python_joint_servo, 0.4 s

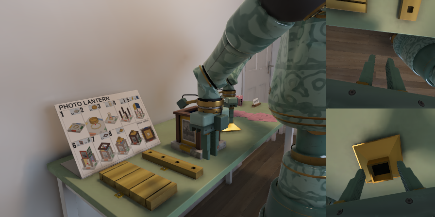R joints 71 55 -117 110 75 -64 58, 325 -279 58, 1 1 -100, 47 -88 0, 62. L joints 71 73 -106 124 83 -75 54, 300 326 131, 0 -1 -100, -44 -90 1, 22. Torso joints 450. Base. Camera 187 888 394, 39 -89 -23, -92 -39 -5
right.servo_j([1.239, 0.964, -2.036, 1.925, 1.305, -1.116, 1.016])
right.gripper.move(0.062)
left.servo_j([1.237, 1.266, -1.853, 2.162, 1.443, -1.310, 0.940])
left.gripper.move(0.022)
torso.move(0.450)
base.move(0.000, 0.000, 0.000)

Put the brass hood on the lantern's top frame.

right.servo_j([1.225, 0.956, -2.035, 1.911, 1.289, -1.102, 1.015])
